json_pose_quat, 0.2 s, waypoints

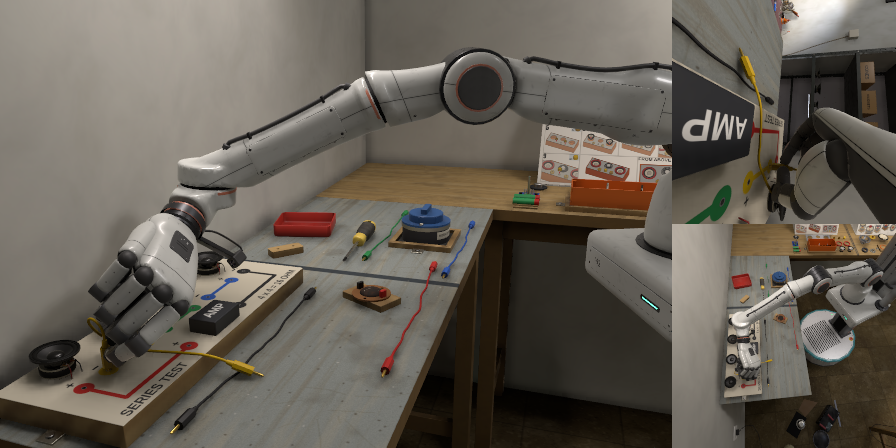R 910 156 853, 69 34 -64, -38 92 8, 0, tips 24 51 155, 26 78 158, 9 64 89, -14 61 80, -32 59 73. Base. Camera 641 865 1232, -4 -96 -29, -100 4 -2
{"arm": {"position": [0.910, 0.156, 0.853], "rotation": [0.407, -0.161, 0.891, 0.119], "gripper": 0.000, "thumb": [0.024, 0.051, 0.155], "index": [0.026, 0.078, 0.158], "middle": [0.009, 0.064, 0.089], "ring": [-0.014, 0.061, 0.080], "little": [-0.032, 0.059, 0.073]}, "base": [0.000, 0.000, 0.000]}

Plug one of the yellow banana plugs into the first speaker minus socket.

{"arm": {"position": [0.909, 0.158, 0.842], "rotation": [0.405, -0.161, 0.892, 0.119], "thumb": [0.029, 0.078, 0.140], "index": [0.032, 0.052, 0.140], "ring": [-0.014, 0.062, 0.079], "little": [-0.031, 0.059, 0.073]}}
